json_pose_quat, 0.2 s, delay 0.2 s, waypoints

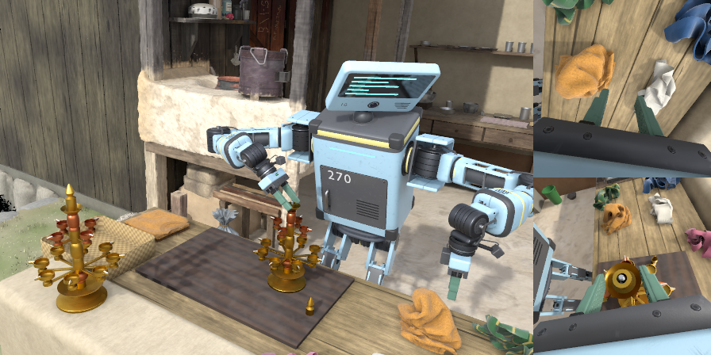R 371 -102 321, -7 73 -68, 100 9 -1, 54. L 435 437 237, -1 0 -100, 99 14 -1, 43. Base. Camera 1558 531 900, -80 -50 -34, -54 84 5
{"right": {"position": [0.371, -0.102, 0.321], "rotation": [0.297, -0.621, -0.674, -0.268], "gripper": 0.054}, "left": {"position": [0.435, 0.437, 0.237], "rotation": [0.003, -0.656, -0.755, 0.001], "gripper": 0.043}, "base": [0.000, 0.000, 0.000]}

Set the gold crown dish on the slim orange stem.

{"right": {"position": [0.371, -0.102, 0.316], "rotation": [0.294, -0.616, -0.679, -0.270], "gripper": 0.044}, "left": {"position": [0.434, 0.437, 0.237], "rotation": [0.000, -0.658, -0.753, -0.001]}}
